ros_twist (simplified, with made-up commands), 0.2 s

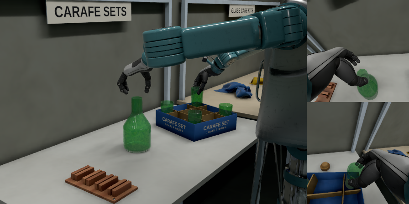R 550 -242 139, 30 30 -91, 71 -71 0, 50, tips 15 13 124, 21 78 126, 4 79 126. L 538 212 226, 20 -35 -91, -87 -50 0, 56, tips 15 -12 124, 21 -82 126, 4 -83 125. Base. Camera -238 1151 506, 58 -77 -26, -80 -60 1

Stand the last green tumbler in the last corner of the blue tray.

right_twist: {linear: {x: 0.002, y: 0.001, z: -0.107}, angular: {x: 0.00, y: 0.00, z: 0.00}}
right_gripper: {position: 0.035}
right_thumb: {thumb_x: 0.000, thumb_y: 0.000, thumb_z: 0.000}
right_index: {index_x: 0.000, index_y: 0.000, index_z: 0.000}
right_middle: {middle_x: 0.000, middle_y: 0.000, middle_z: 0.000}
left_twist: {linear: {x: 0.000, y: 0.000, z: 0.000}, angular: {x: 0.00, y: 0.00, z: 0.00}}
left_gripper: {position: 0.056}
left_thumb: {thumb_x: 0.000, thumb_y: 0.000, thumb_z: 0.000}
left_index: {index_x: 0.000, index_y: 0.000, index_z: 0.000}
left_middle: {middle_x: 0.000, middle_y: 0.000, middle_z: 0.000}
cmd_vel: {linear: {x: 0.000, y: 0.000}, angular: {z: 0.00}}
